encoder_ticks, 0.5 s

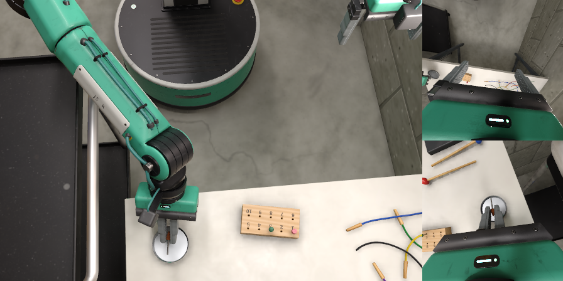R joints 101 3 -122 46 91 -54 -121, 889 -71 56, 56 -9 -82, -17 -98 -2, 9. L joints 112 45 -81 81 103 -115 41, 617 317 304, 0 0 -100, 0 100 0, 110. Torso joints 461. Camera 991 1 912, -32 3 -95, 9 100 1
3198,2081,662,2568,3082,1431,673,9,3317,2556,1123,2972,3214,735,2509,110,461

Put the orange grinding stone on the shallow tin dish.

3181,2076,663,2557,3074,1438,671,7,3317,2556,1123,2971,3214,735,2509,110,461
